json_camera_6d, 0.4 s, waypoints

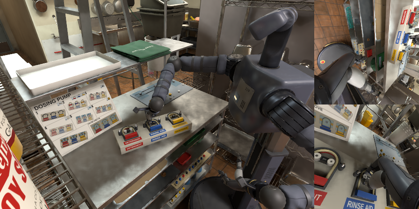R -47 107 1082, 1 83 56, -31 -53 79, 4, tips 15 33 125, 16 60 126, 7 45 63, -11 43 56, -22 41 51. L 318 268 796, 8 -51 86, 50 -72 -48, 96, tips 15 12 123, 21 -106 124, 4 -106 125, -13 -107 122, -28 -104 102. Base. Camera 771, -1 -83 -56
{"right": {"position": [-0.047, 0.107, 1.082], "rotation": [-0.952, 0.180, -0.247, -0.305, -0.527, 0.793], "gripper": 0.004, "thumb": [0.015, 0.033, 0.125], "index": [0.016, 0.060, 0.126], "middle": [0.007, 0.045, 0.063], "ring": [-0.011, 0.043, 0.056], "little": [-0.022, 0.041, 0.051]}, "left": {"position": [0.318, 0.268, 0.796], "rotation": [-0.861, -0.467, -0.199, 0.502, -0.721, -0.478], "gripper": 0.096, "thumb": [0.015, 0.012, 0.123], "index": [0.021, -0.106, 0.124], "middle": [0.004, -0.106, 0.125], "ring": [-0.013, -0.107, 0.122], "little": [-0.028, -0.104, 0.102]}, "base": [0.000, 0.000, 0.000]}

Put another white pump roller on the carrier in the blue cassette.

{"right": {"position": [-0.047, 0.107, 1.082], "rotation": [-0.952, 0.180, -0.247, -0.305, -0.527, 0.793], "gripper": 0.011, "thumb": [0.015, 0.029, 0.125], "index": [0.015, 0.065, 0.125], "middle": [0.007, 0.045, 0.063], "ring": [-0.011, 0.044, 0.056], "little": [-0.021, 0.041, 0.050]}, "left": {"position": [0.318, 0.268, 0.796], "rotation": [-0.862, -0.467, -0.199, 0.501, -0.721, -0.478], "gripper": 0.096, "thumb": [0.015, 0.012, 0.123], "index": [0.021, -0.106, 0.124], "middle": [0.004, -0.106, 0.125], "ring": [-0.013, -0.107, 0.122], "little": [-0.028, -0.104, 0.102]}, "base": [0.000, 0.000, 0.000]}
